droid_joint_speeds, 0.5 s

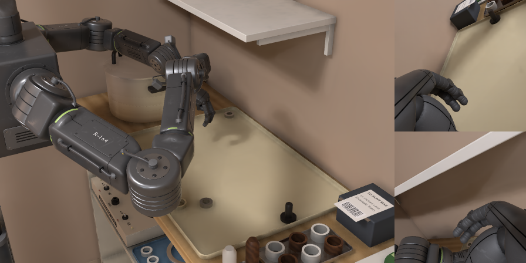R joints 55 66 -46 132 80 -34 85, 446 -74 342, -8 93 -35, 100 9 -1, 35, tips 13 15 104, 20 63 105, 6 63 105, -8 34 55, -18 33 50. L joints 77 33 -87 105 59 -56 33, 513 8 123, 0 -1 -100, -70 71 0, 36, tips 13 -15 104, 20 -63 105, 5 -64 105, -8 -34 55, -18 -33 50. Torso joints 793. Base. Camera -50 -1210 832, 37 79 -49, 90 -43 -3

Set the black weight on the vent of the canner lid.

[0.01, -0.02, 0.00, 0.01, -0.05, -0.03, 0.05, 0.56, 0.000, 0.000, 0.000, 0.000, 0.000, 0.000, 0.000, 0.000, 0.000, 0.000, 0.000, 0.000, 0.000, 0.000, 0.000, 0.00, 0.02, 0.00, 0.02, 0.00, 0.01, 0.00, 0.56, 0.000, 0.000, 0.000, 0.000, 0.000, 0.000, 0.000, 0.000, 0.000, 0.000, 0.000, 0.000, 0.000, 0.000, 0.000, 0.000, 0.021, -0.192, -0.096]
